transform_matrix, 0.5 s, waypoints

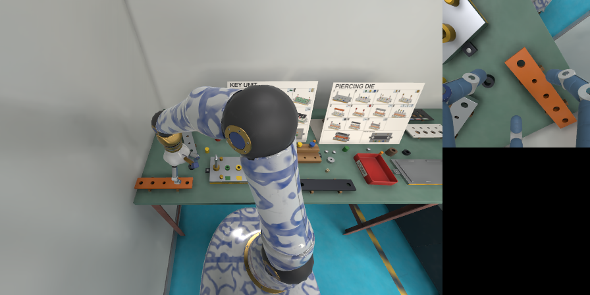R 358 307 105, 0 -1 -100, -39 92 -1, 87, tips 0 -52 146, 45 26 147, -45 26 147. Base. Camera 15 151 687, 61 0 -79, 0 -100 0
matrix: -0.922 -0.387 -0.001 0.358 -0.387 0.922 -0.007 0.307 0.004 -0.006 -1.000 0.105; gripper: 0.087; thumb: 0.000 -0.052 0.146; index: 0.045 0.026 0.147; middle: -0.045 0.026 0.147
base: 0.000 0.000 0.000

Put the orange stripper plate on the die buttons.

matrix: -0.555 -0.832 0.004 0.343 -0.832 0.555 -0.009 0.349 0.006 -0.008 -1.000 0.085; gripper: 0.088
